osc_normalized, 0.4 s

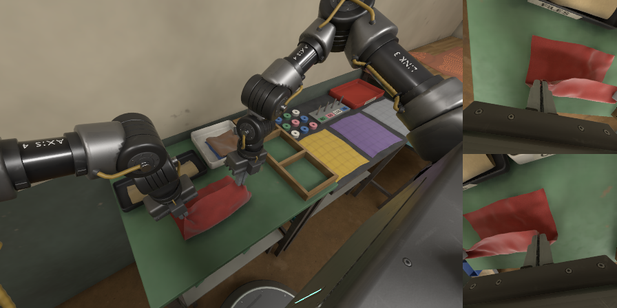R 429 -91 85, 0 14 -99, -7 -99 -14, 2. L 435 105 88, -1 -14 -99, -4 -99 14, 2. Base. Camera 161 175 615, 52 -43 -74, -60 -80 5

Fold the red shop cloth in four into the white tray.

[0.115, 0.004, -0.086, 0.000, 0.000, 0.000, 0.96, 0.121, -0.001, -0.083, 0.000, 0.000, 0.000, 0.93, 0.000, 0.000, 0.000]
